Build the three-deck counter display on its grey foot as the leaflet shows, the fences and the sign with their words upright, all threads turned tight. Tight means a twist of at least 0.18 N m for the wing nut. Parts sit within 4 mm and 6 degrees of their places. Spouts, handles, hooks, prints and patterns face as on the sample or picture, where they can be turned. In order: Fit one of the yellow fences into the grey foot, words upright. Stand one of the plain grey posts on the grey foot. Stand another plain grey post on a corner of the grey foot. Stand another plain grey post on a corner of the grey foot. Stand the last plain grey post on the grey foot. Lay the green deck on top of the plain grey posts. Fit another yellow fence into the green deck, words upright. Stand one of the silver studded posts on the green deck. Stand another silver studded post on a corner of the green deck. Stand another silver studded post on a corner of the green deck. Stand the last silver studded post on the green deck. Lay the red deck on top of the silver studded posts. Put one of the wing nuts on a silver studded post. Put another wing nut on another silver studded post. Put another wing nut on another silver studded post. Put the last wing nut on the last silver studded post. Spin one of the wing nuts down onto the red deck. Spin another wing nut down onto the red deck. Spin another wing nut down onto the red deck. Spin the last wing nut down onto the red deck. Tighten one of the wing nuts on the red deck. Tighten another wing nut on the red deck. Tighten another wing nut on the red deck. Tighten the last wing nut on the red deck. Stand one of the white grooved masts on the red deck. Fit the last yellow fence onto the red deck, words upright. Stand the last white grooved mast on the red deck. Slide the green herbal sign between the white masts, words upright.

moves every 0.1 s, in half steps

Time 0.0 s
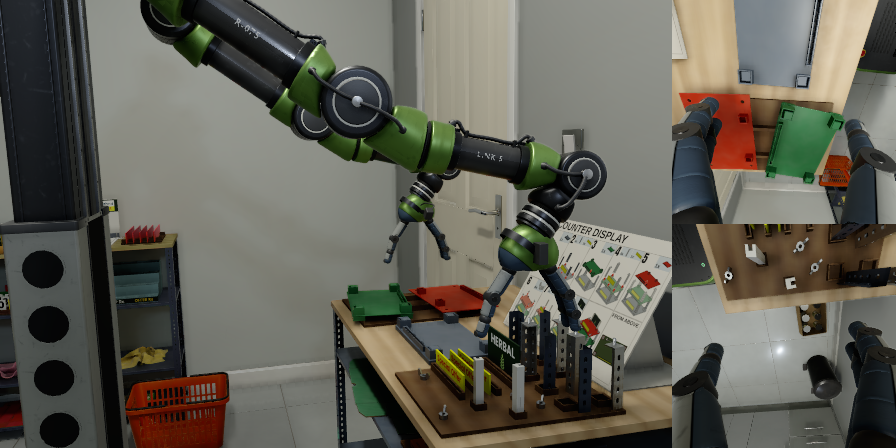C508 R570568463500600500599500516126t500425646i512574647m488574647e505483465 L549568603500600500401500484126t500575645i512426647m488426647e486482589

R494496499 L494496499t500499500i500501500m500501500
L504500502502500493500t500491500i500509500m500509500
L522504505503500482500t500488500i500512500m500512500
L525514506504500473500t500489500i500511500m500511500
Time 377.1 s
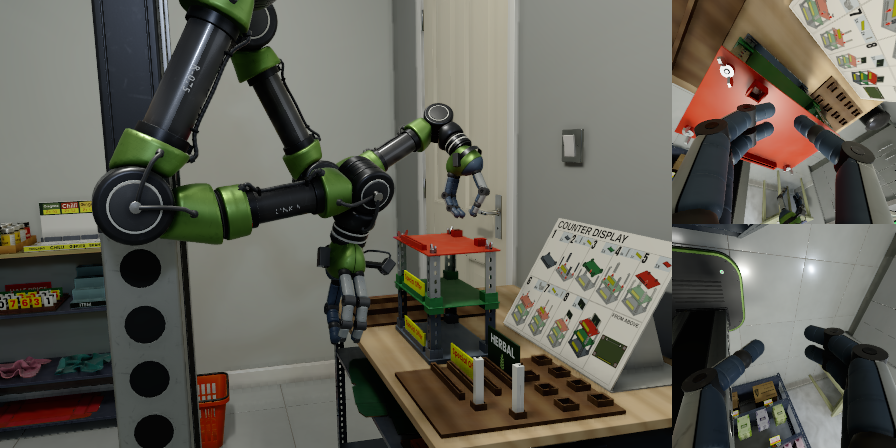C508 R497572465492590458536463414042t500470645i512529646m488529647e430515443 L576539587498598478573486433020t500519645i512482646m488482647e489519583

R411538371466496502500
R412534378464496500500
R416530386464494500500
R429524406470494501500
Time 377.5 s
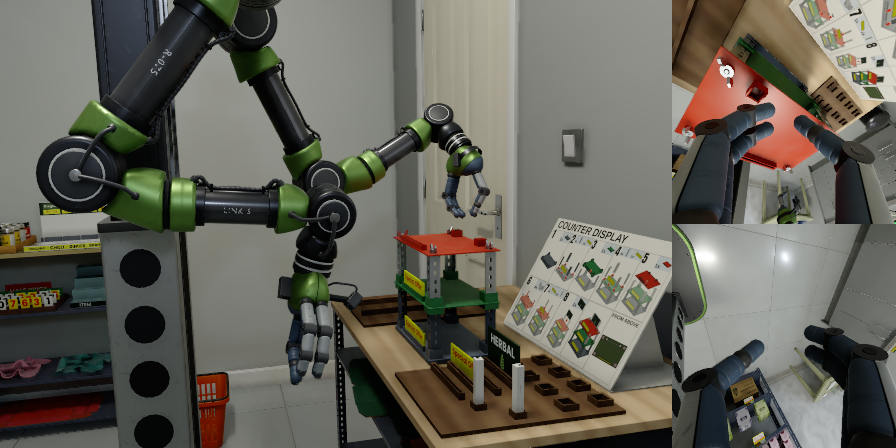C508 R482577445492580441538448424042t500470645i512529646m488529647e412504448 L576539587498598478573486433020t500519645i512482646m488482647e489519583

R446518430476494502500
R466512458
R485506479492496499500
R494502492497498500500
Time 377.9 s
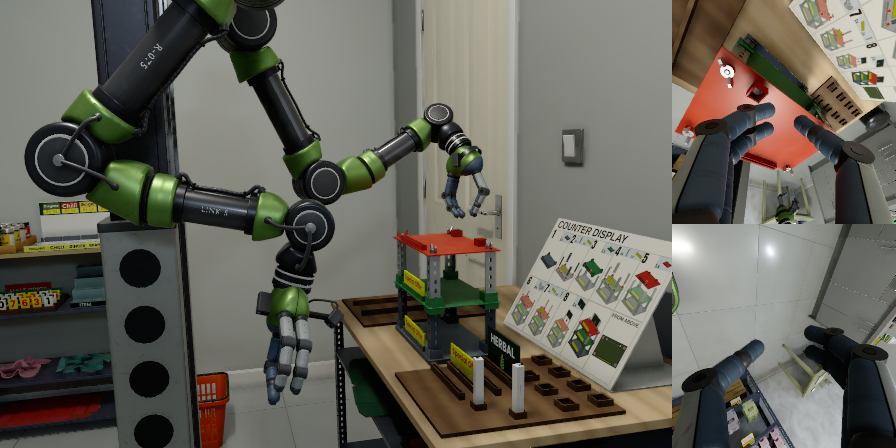C508 R477579437493575434540442430042t500470645i512529646m488529647e406499456 L576539587498598478573486433020t500519645i512482646m488482647e489519583

hold
R499500498
hold
hold
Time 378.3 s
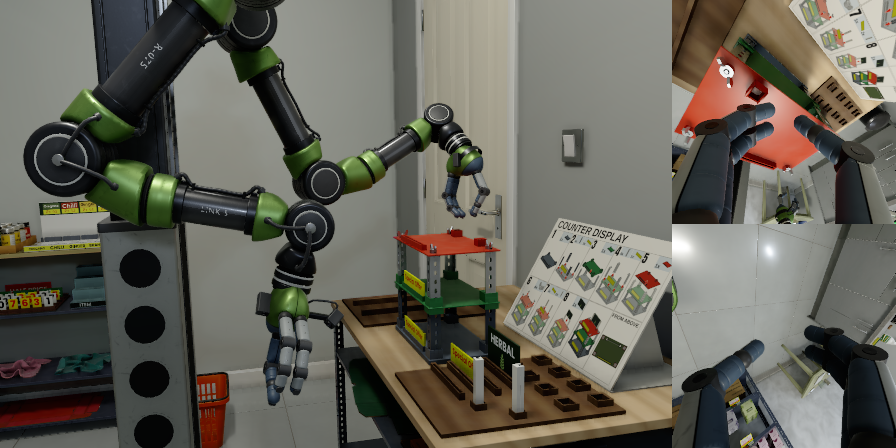C508 R477579437493575434541442430042t500470645i512529646m488529647e406499455 L576539587498598478573487433020t500519645i512482646m488482647e489519583

hold
hold
hold
R500502500
hold
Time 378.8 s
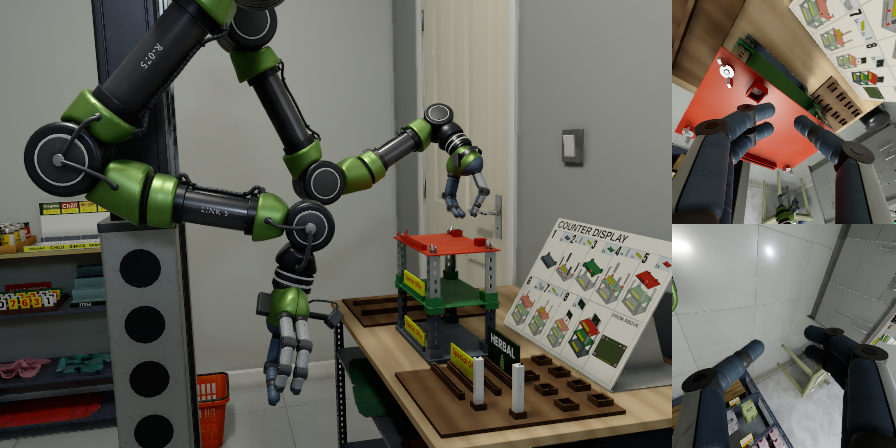C508 R477579437493575434541442430042t500470645i512529646m488529647e406499455 L576539587498598478573486433020t500519645i512482646m488482647e489519583

hold
hold
hold
B493500500
B478500501
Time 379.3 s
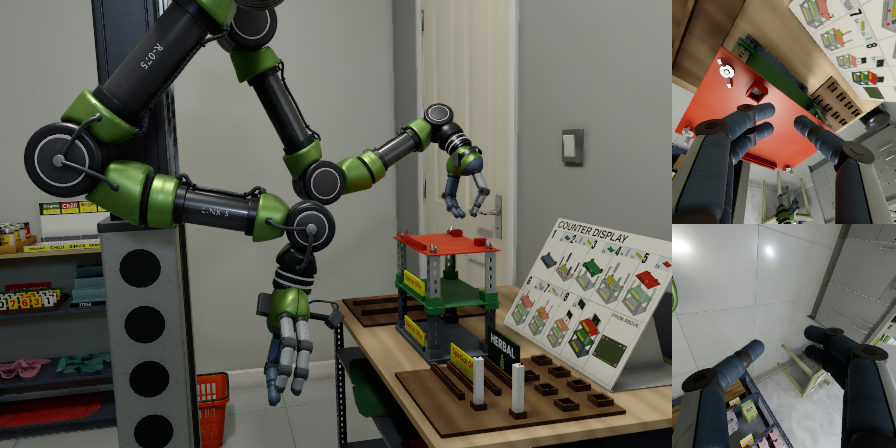C508 R477579437493575434541442430042t500470645i512529646m488529647e406500455 L576540587498598478573487433020t500519645i512482646m488482647e489519583

R494500499 L493496498 B463500502
B454500502
B455501502
B464501502
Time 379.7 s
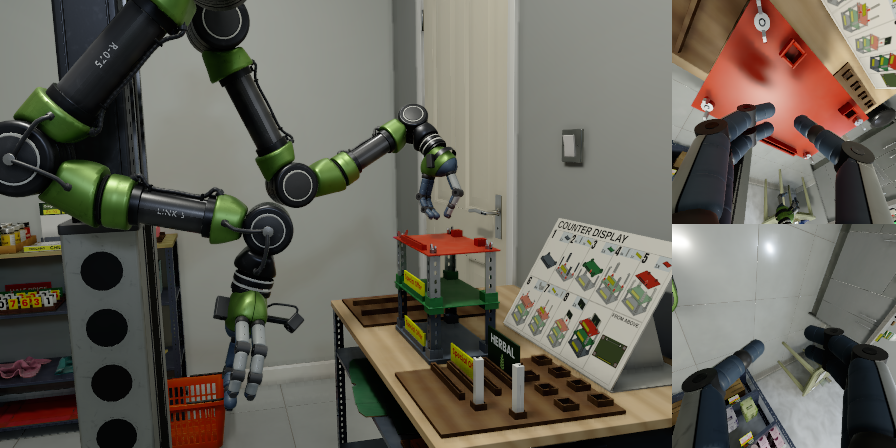C508 R459579434494575434541441430042t500470645i512529646m488529647e389499451 L557539585498598478573486433020t500519645i512482646m488482647e471519580

B482500501
hold
hold
hold
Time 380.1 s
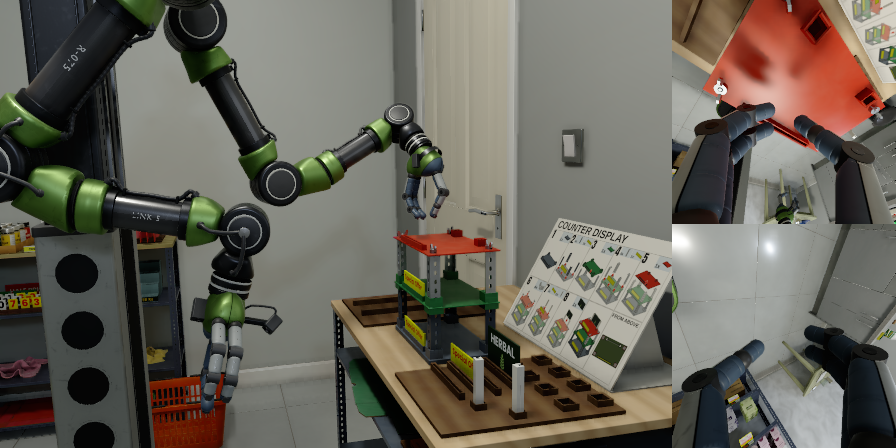C508 R456579434494575434541441430042t500470645i512529646m488529647e386500450 L554540584498598478573486433020t500519645i512482646m488482647e467519579

hold
hold
hold
hold
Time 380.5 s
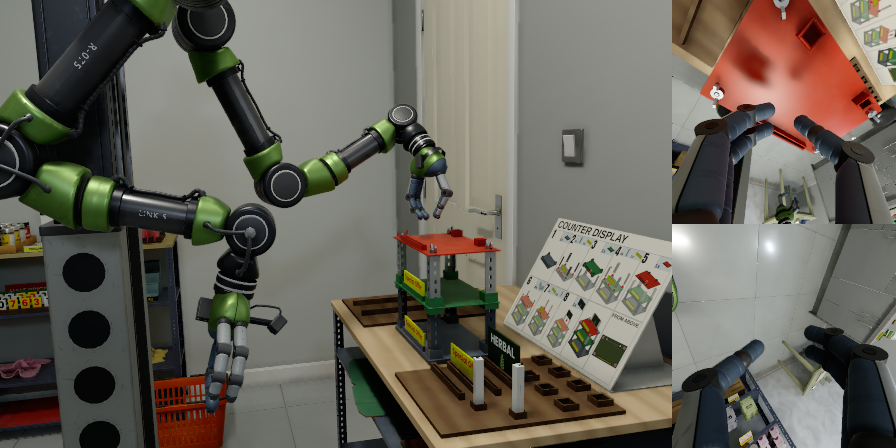C508 R455579434494575434541442430042t500470645i512529646m488529647e385499450 L553539584498598478573486433020t500519645i512482646m488482647e467519579

hold
hold
hold
hold
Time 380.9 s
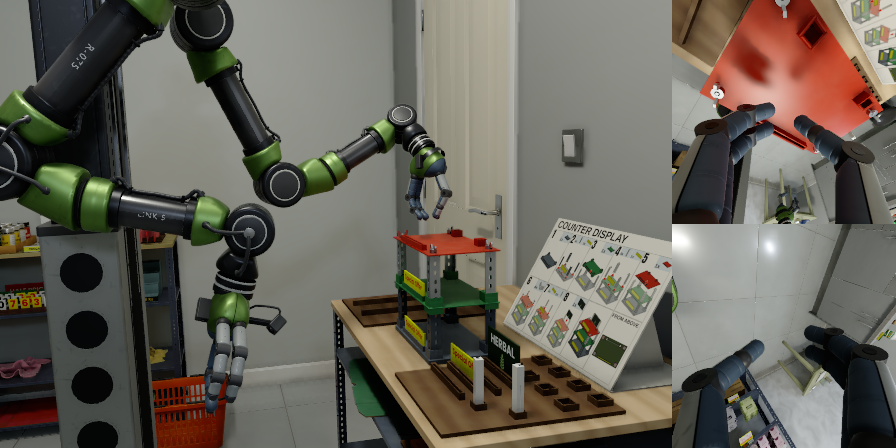C508 R456579434494575434541442430042t500470645i512529646m488529647e385500450 L554540584498598478573487433020t500519645i512482646m488482647e467519579

hold
L508494481504496505500
L527492460508492509500
L555488428515484516500
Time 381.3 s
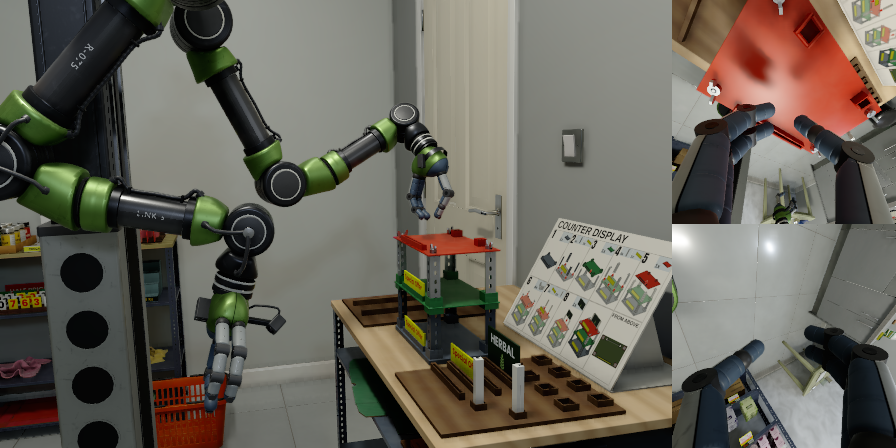C508 R455579434494575434541441430042t500470645i512529646m488529647e385499450 L555539582496598480575489434020t500519645i512482646m488482647e469518578

L575486401524476520500
L590484379530468522500
L594488368535462518500
L586506371534462511500
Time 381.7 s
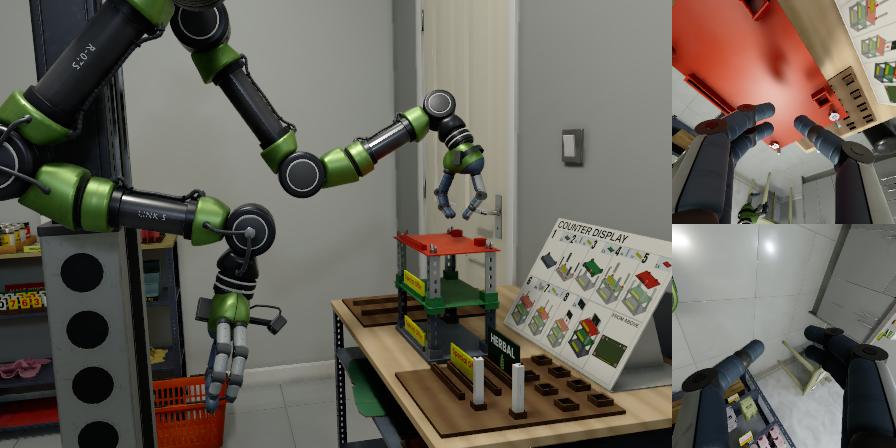C508 R456579434494575434541442430042t500470645i512529646m488529647e385500450 L569537564486599494584509447020t500519645i512482646m488482647e482512570

L572530388532468505500
L543548426523478500500
L521554462
L505540491
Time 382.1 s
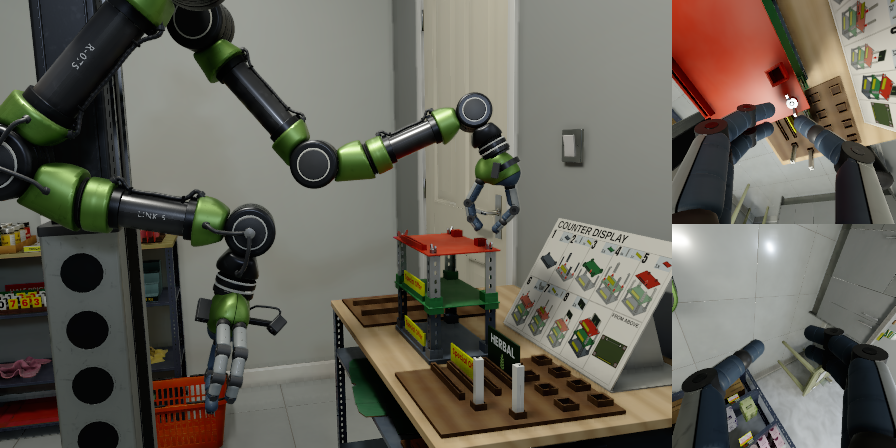C508 R456579434494575434541442430042t500470645i512529646m488529647e385499450 L579544549483598506591518463020t500519645i512482646m488482647e488508560

L498522501
hold
hold
hold
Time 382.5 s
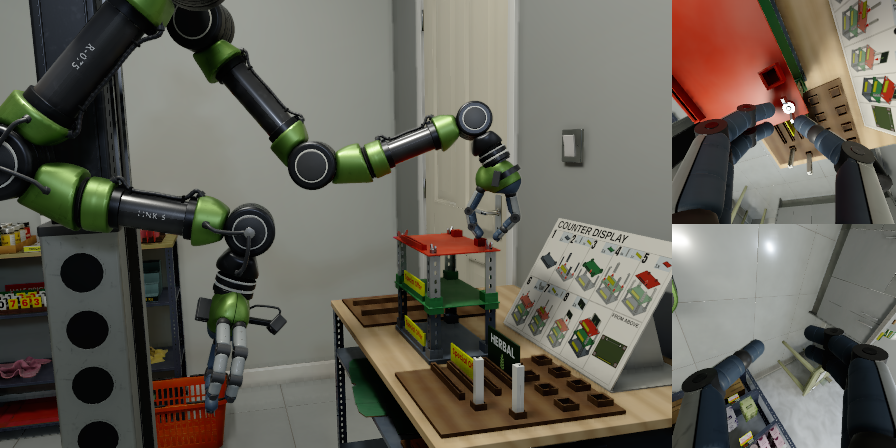C508 R456579434494575434541442430042t500470645i512529646m488529647e385499450 L579546549484599506591517463020t500519645i512482646m488482647e488508560

hold
L500508500
L500518500501500502500
L500520500
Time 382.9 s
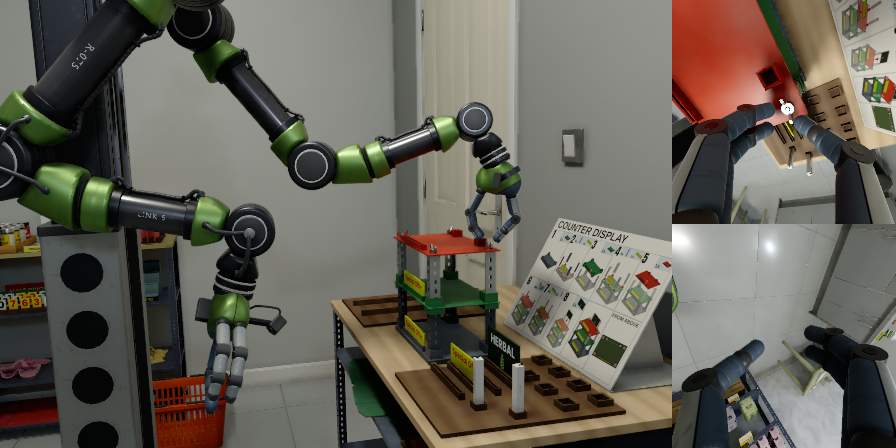C508 R456579434494575434541442430042t500470645i512529646m488529647e385500450 L579548549484599506591517463020t500519645i512482646m488482647e488508560

L500514500
L500508500
L497506500
L497502500
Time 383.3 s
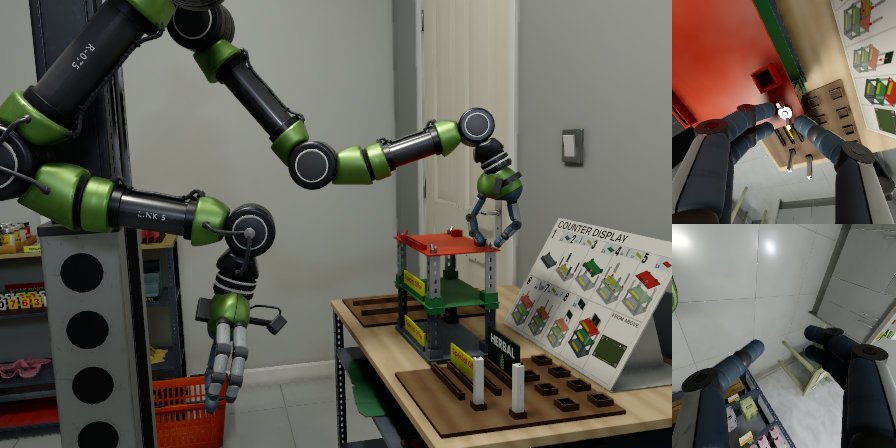C508 R456579434494575434541442430042t500470645i512529646m488529647e385500450 L579550549483598507591518463020t500519645i512482646m488482647e488508560

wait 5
L497498503
hold
hold
hold
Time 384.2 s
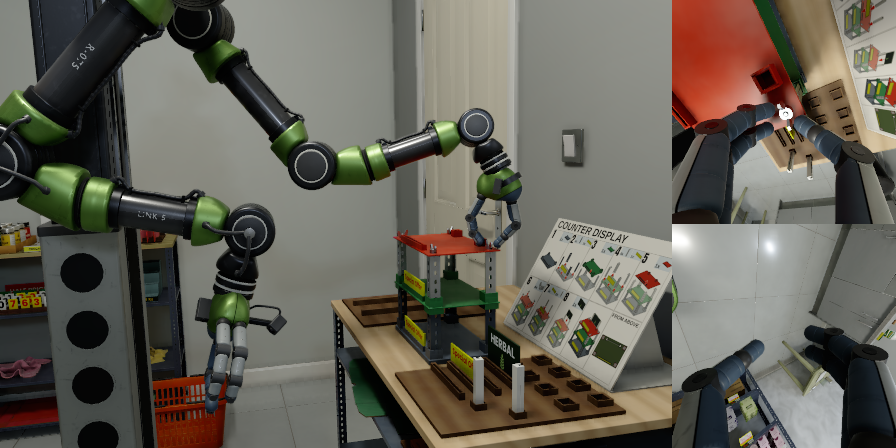C508 R456579434494575434541442430042t500470645i512529646m488529647e385499450 L579550549484598507591518463020t500519645i512482646m488482647e488508560

L497498500500502500500t500497500i500503500m500504500
L497498500500504500500t500496500i500504500m500505500
L497498500500508500500m500505500
L497498500499512498500t500496500i500504500m500505500
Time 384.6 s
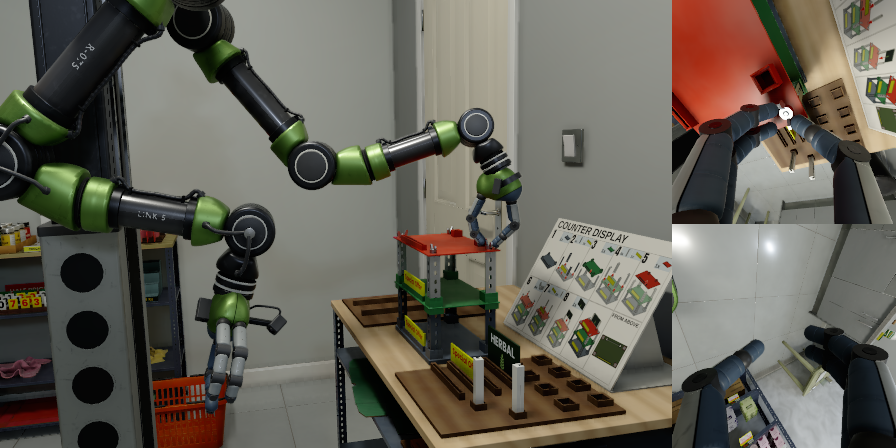C508 R456579434494575434541442430042t500470645i512529646m488529647e385499450 L579550549484598507590518460013t500516645i512486646m488487647e488508560

L497498500499518498500t500496501i500504501m500505500
L496500501500522500500t500499500i500501500m500505500
L496500501500526500500t500501500i500499500m500505500
L496500501500528500500m500505500
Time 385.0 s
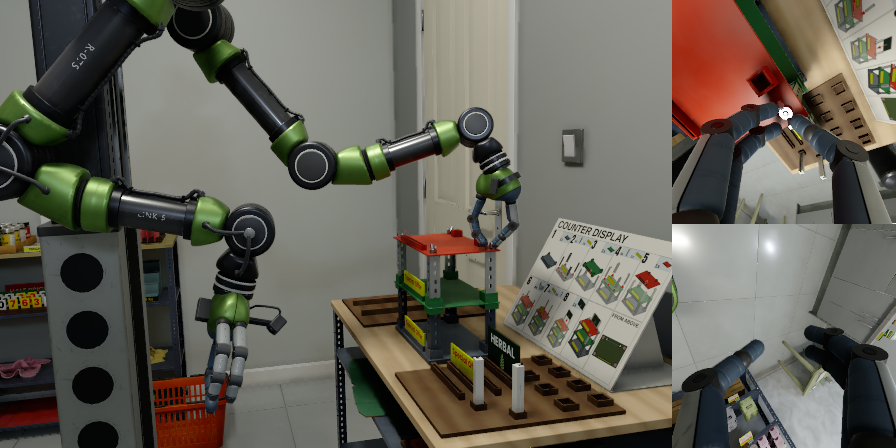C508 R456579434494575434541442430042t500470645i512529646m488529647e385499450 L579550549485598509585518451010t500516646i512485647m488491647e488508560

L496500501500530500500t500493498i500506498m500503498
L496500501500530500500t500483493i500515495m500510495
L496500501500530500500t500474487i500522491m500516491
L497498503500530500500t500474485i500523489m500516491
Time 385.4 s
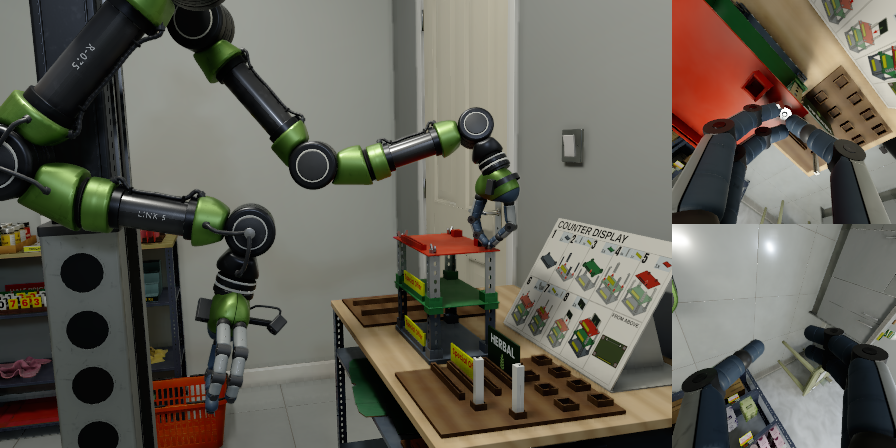C508 R456579434494575434541442430042t500470645i512529646m488529647e385500450 L579550549487598512574518435000t500510644i512488646m488499644e488508561

L497496503500530500500i500523489
L497496503500530500500t500478487
L497496503500530500500t500478488m500514492
L497496503498530501500
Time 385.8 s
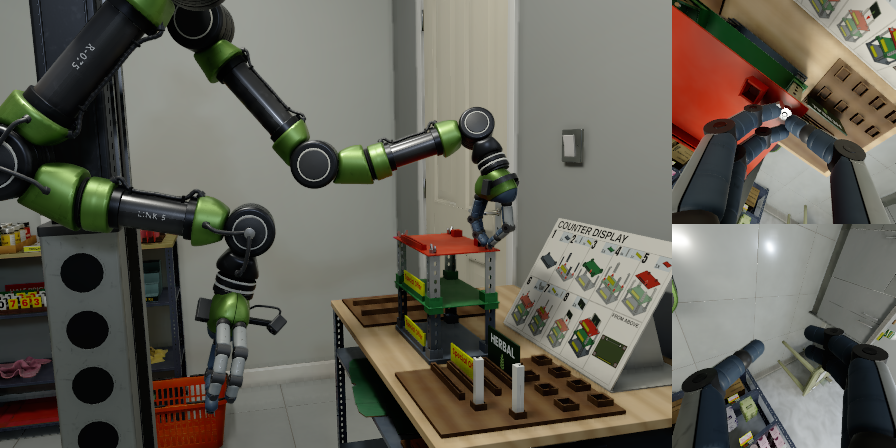C508 R456579434494575434541442430042t500470645i512529646m488529647e385499450 L578551550489598514562518424000t500510643i512489646m488499643e489508561

L497496503498532501500
L497496503498532501500
L497496503499532498500
L496496501499530498500
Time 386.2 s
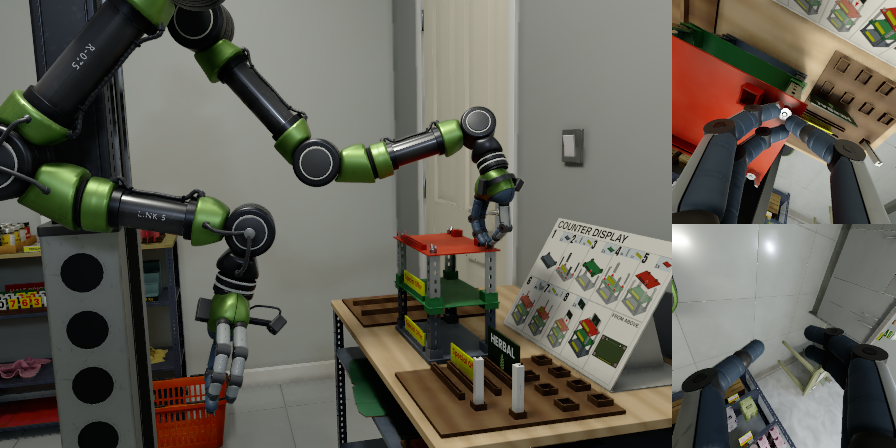C508 R456579434494575434541442430042t500470645i512529646m488529647e385499450 L578550550492598515547518414000t500510643i512488646m488499643e490507562

L494496502500530500500
L494496502500530500500
L497496503500526500500
L497496503500518500500
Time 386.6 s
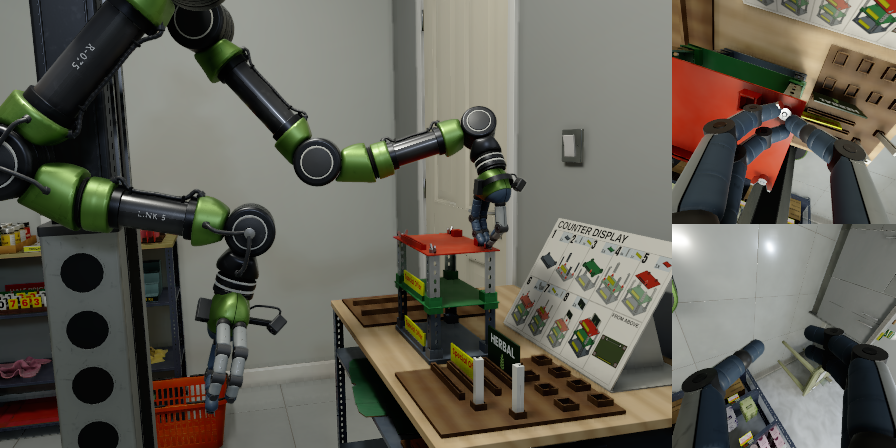C508 R456579434494575434541442430042t500470645i512529646m488529647e385499450 L578550550494598517533518407000t500510644i512488646m488500643e490507562

L498496501500514500500
L497496503500512500500
L498496501500512500500
L497496503500512500500
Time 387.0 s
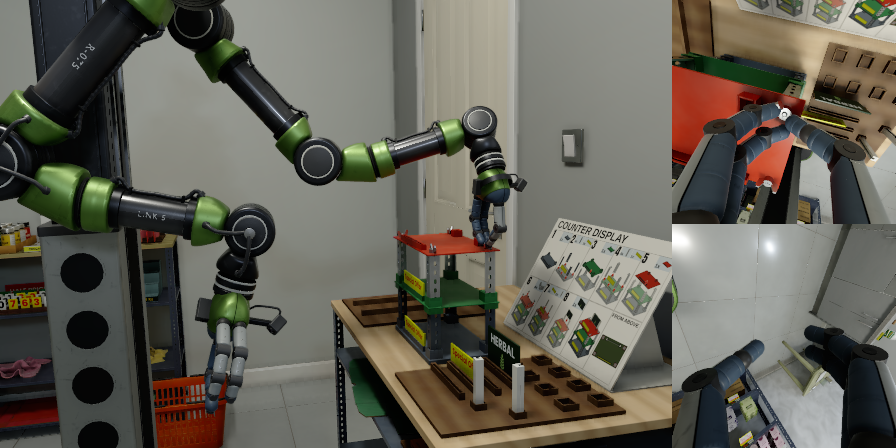C508 R456579434494575434541442430042t500470645i512529646m488529647e385499450 L578550550495598517528518406000t500510644i512488646m488500643e490506562

L498496501498512501500
L497496503498512501500
L497496503500512500500
L497498503500512500500
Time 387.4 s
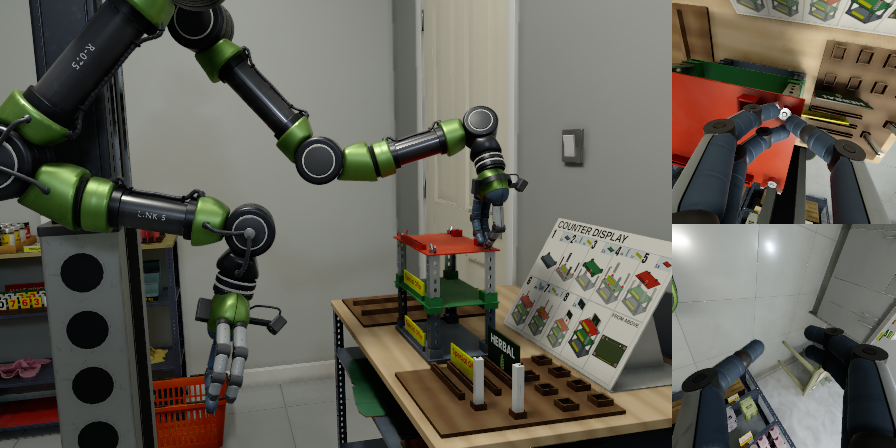C508 R456579434494575434541442430042t500470645i512529646m488529647e385499450 L578550550496598517522518404000t500510644i512488647m488500643e491506562

L498498501500512500500
L498498501500512500500
L497496503500512500500t500478489i500524488
L497496503500512500500
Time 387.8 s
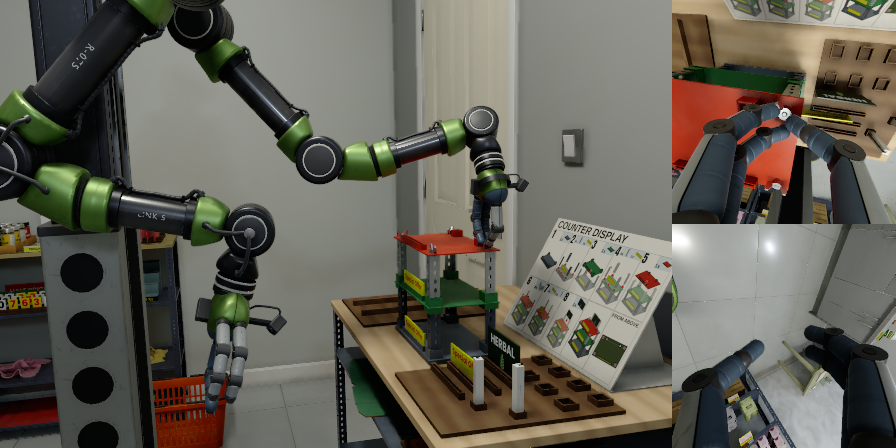C508 R456579434494575434541442430042t500470645i512529646m488529647e385499450 L578550550497598518517518403000t500510644i512488647m488500643e491506562

L497498503498512501500
L498498501500512500500
L497498503500512500500
L497498503500512500500
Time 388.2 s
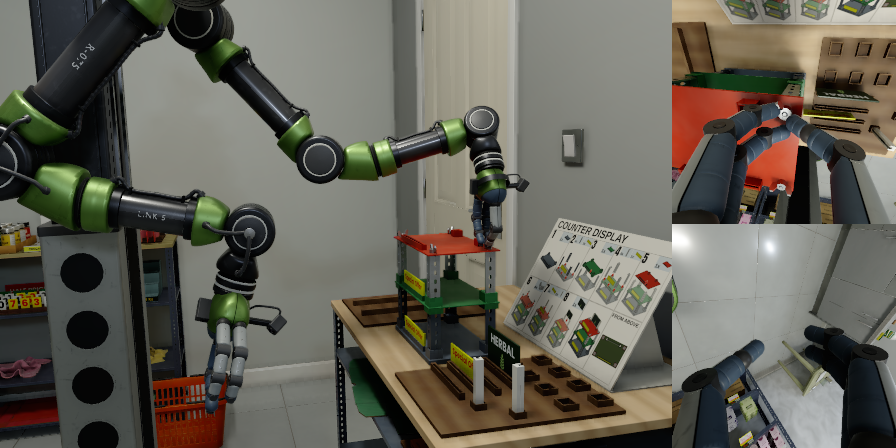C508 R456579434494575434541442430042t500470645i512529646m488529647e385499450 L578550550498598518511518402000t500511644i512488647m488500643e492505562

L497498503500512500500
L497498503500512500500
L497498503500512500500
L497498503500512500500
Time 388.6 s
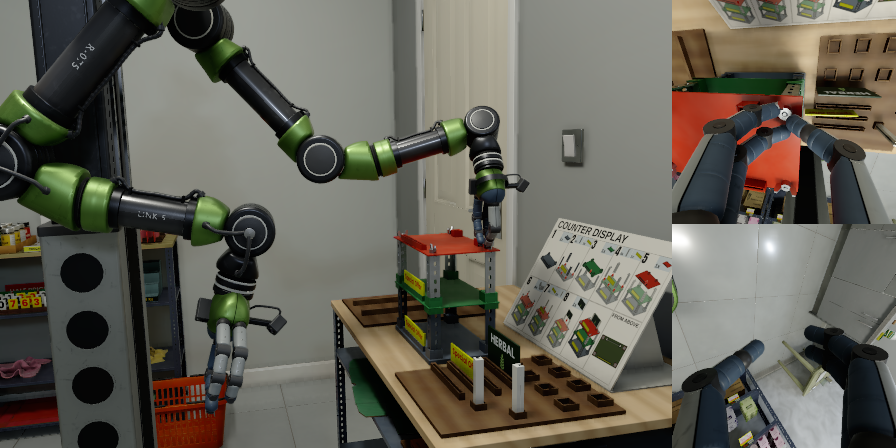C508 R456579434494575434541442430042t500470645i512529646m488529647e385499450 L578550550500598517506517402000t500511644i512488647m488501643e492505562

L497498503500512500500
L497498503501512502500
hold
L498498501
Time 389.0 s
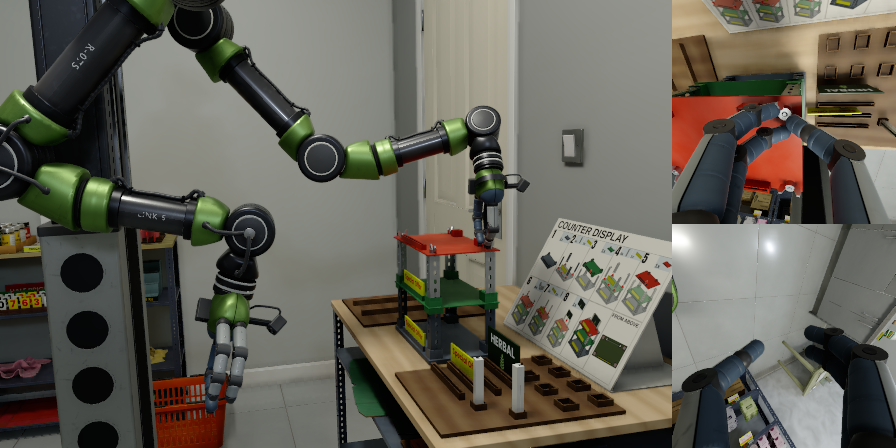C508 R456579434494575434541442430042t500470645i512529646m488529647e385499450 L578550551500598518501518402000t500511644i512487647m488501643e492505562

L498498501500504500500
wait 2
Lt500483492i500519491m500509495
Lt500494498i500507498m500503499
Lt500501500i500499500m500499500
Lt500502500i500498500m500498500
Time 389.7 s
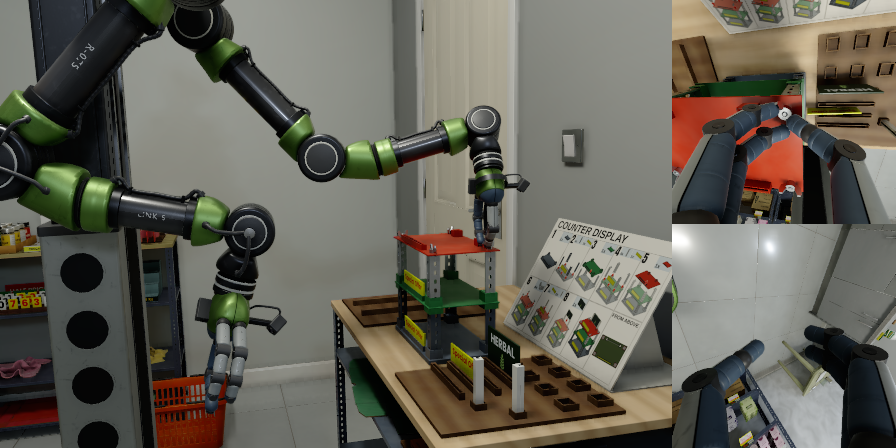C508 R456579434494575434541442430042t500470645i512529646m488529647e385499450 L578550551500598518500518402002t500512645i512486647m488500644e492505562

Lt500503500i500497500m500497500
Lt500503500i500497500m500496500
hold
hold
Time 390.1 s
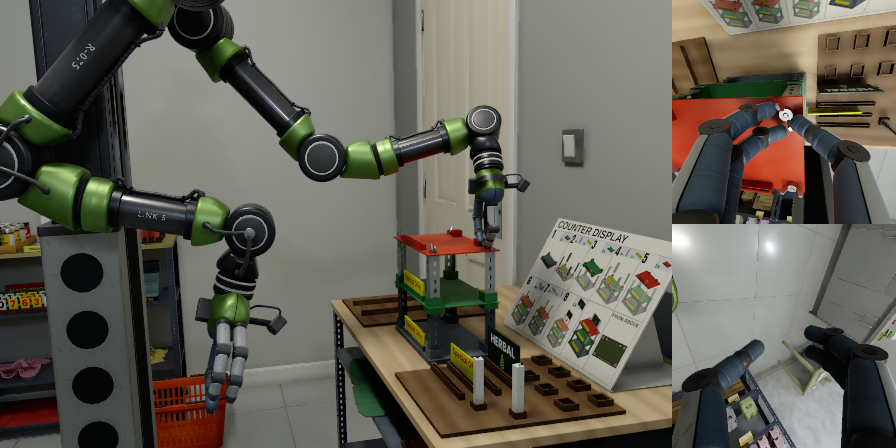C508 R456579434494575434541442430042t500470645i512529646m488529647e385500450 L578550551500598518499518402009t500516645i512483647m488496643e493504562

hold
Li500501500m500495501
L497496500i500501499m500491502
L497488500t500501500m500490502
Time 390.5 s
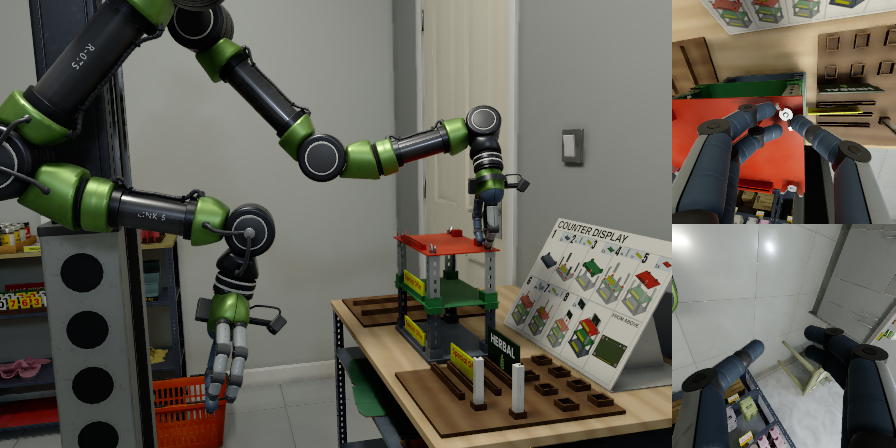C508 R456579434494575434541442430042t500470645i512529646m488529647e385499450 L578550551500598518499518402013t500516645i512483647m488490645e493505562

L497480500m500492502
L497474500
L498472501
L498480501
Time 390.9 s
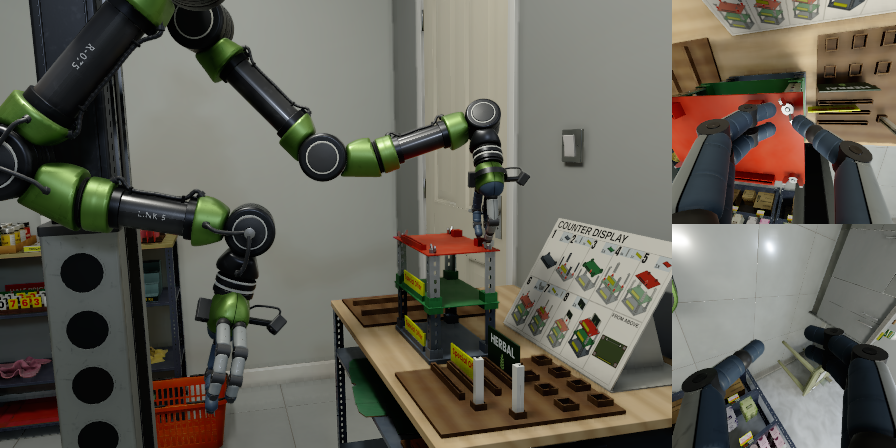C508 R456579434494575434541442430042t500470645i512529646m488529647e385499450 L578546551500598518499518402016t500517645i512483646m488485646e493504562

hold
L497496500
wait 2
R498494501 L497492500
R498482501e500482500 L497480500e501480502
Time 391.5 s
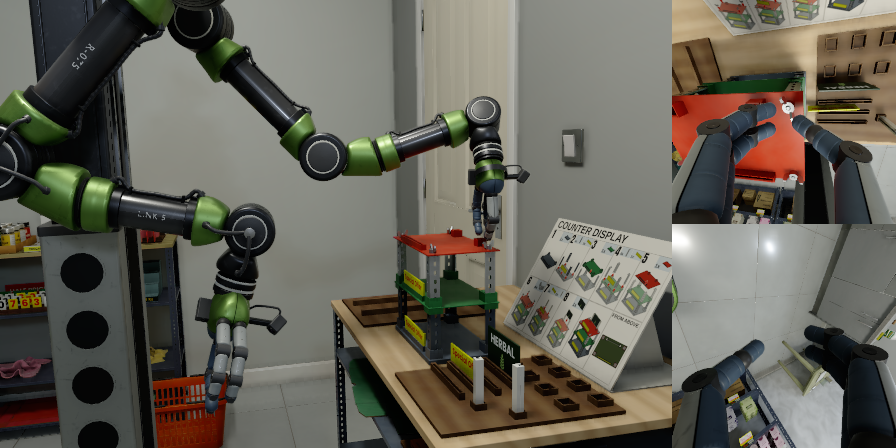C508 R456579434494575434541442430042t500470645i512529646m488529647e385499450 L578545551500598518499518402016t500517645i512483646m488484646e493504562

R497464500e501466502 L498464501e501462502
R497454500e501452502 L498452501e501448502
R497456500e501456502 L498456501e501452502
R498470501e502470499 L497468500e501468502
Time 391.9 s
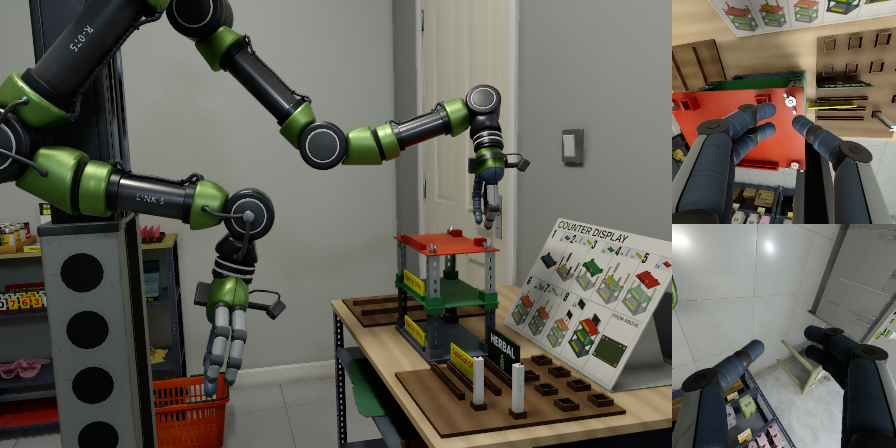C508 R456572434494575434541442430042t500470645i512529646m488529647e385493450 L578539551500598518499518402016t500517645i512483646m488484646e493497562

hold
hold
hold
L487498497500488500500t500502500i500498500m500498500
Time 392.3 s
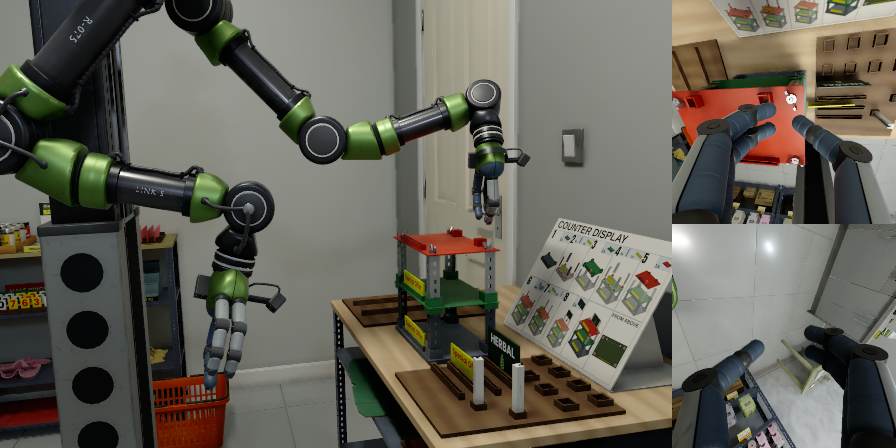C508 R456571434494575434541442430042t500470645i512529646m488529647e385491450 L578537551500598518499518402016t500517645i512483646m488484646e493495562

L473496496499472498500
L454496491499450496500i500499500
L437494486498430494500
L422492483495414491500
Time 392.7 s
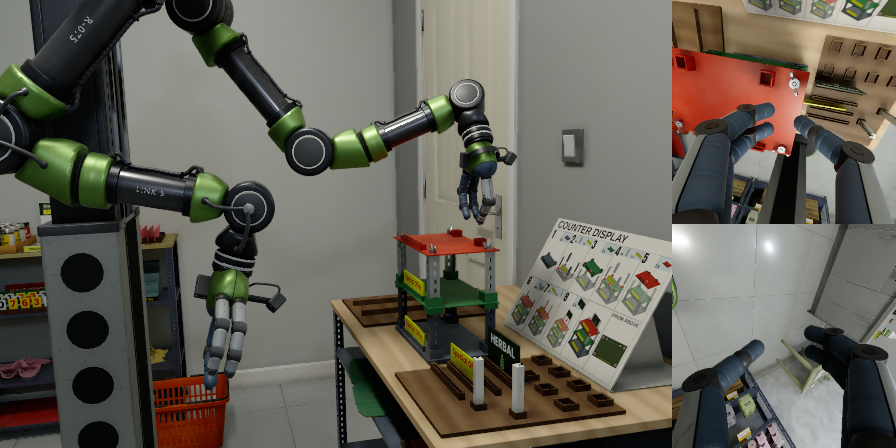C508 R456571434494575434541442430042t500470645i512529646m488529647e385491450 L571536549497599517529517406020t500519645i512482646m488483646e486501562

L412492481491404489500
L408496482487398487500
L408504482483400488500
L417524483481410489500
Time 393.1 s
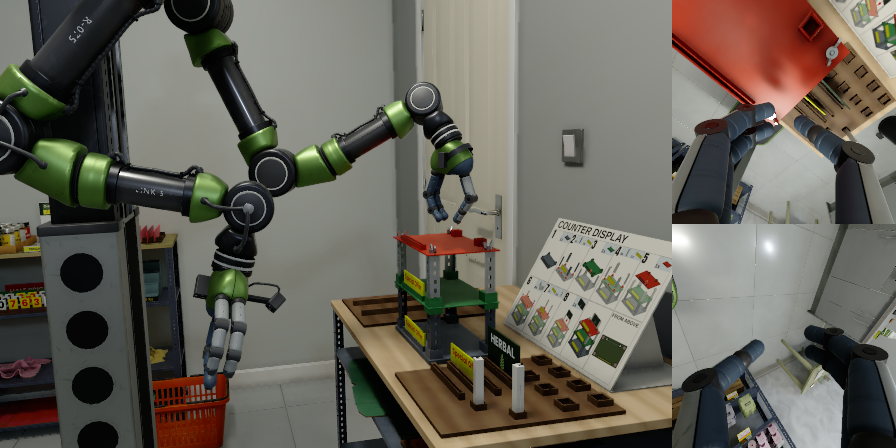C508 R456571434494575434541442430042t500470645i512529646m488529647e385491450 L556536546497600507577507437020t500519645i512482646m488483646e467512562

L430546487482426491500
L454556491488452494500
L476554496
L492536499499492498500
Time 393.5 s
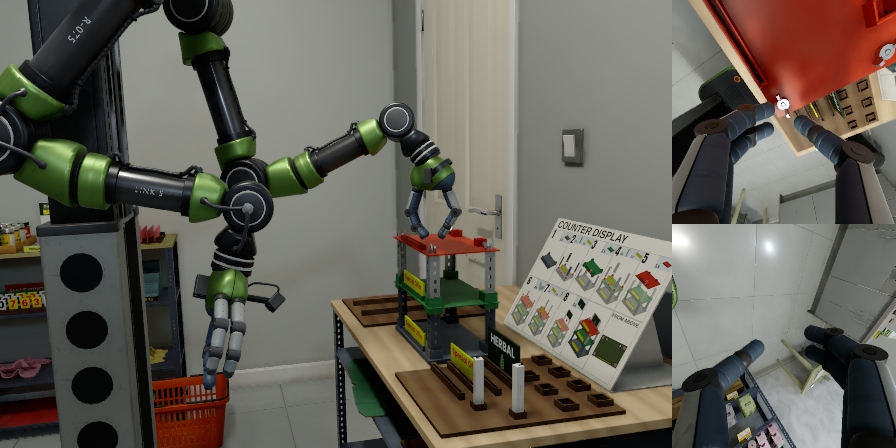C508 R456571434494575434541442430042t500470645i512529646m488529647e385491450 L548545544499600500591500460020t500519645i512482646m488482646e452516563

hold
hold
L500500500
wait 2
L498508501
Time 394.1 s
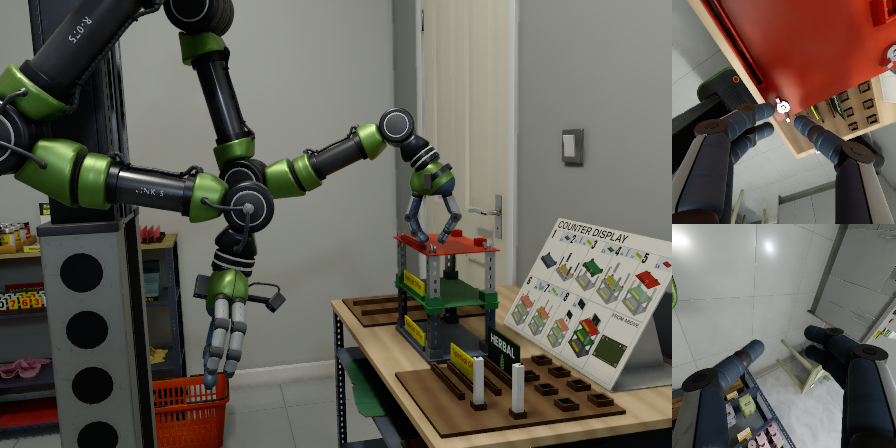C508 R456571434494575434541442430042t500470645i512529646m488529647e385491450 L548547544500600500592500460020t500519645i512482646m488482646e451517563

L497518503
L497520503
L496514501499500498500
L497508500
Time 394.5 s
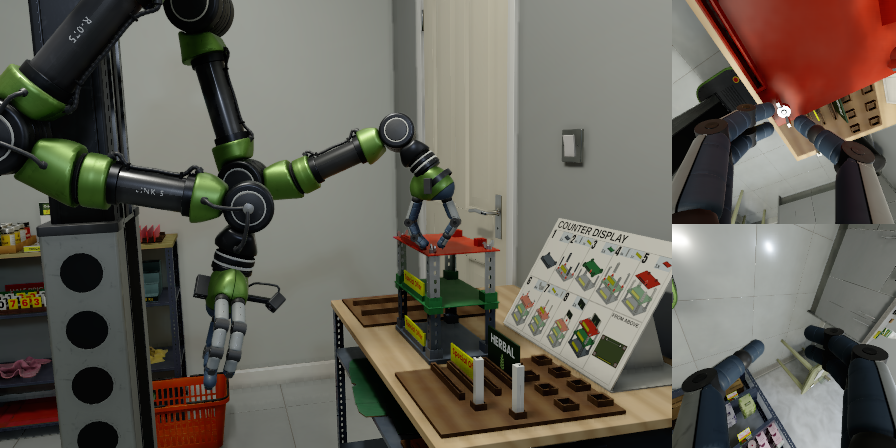C508 R456571434494575434541442430042t500470645i512529646m488529647e385491450 L548549544500600500592500460020t500519645i512482646m488482646e450517563

hold
L498502501
hold
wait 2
L499500498500502500500t500497500i500504500m500503500
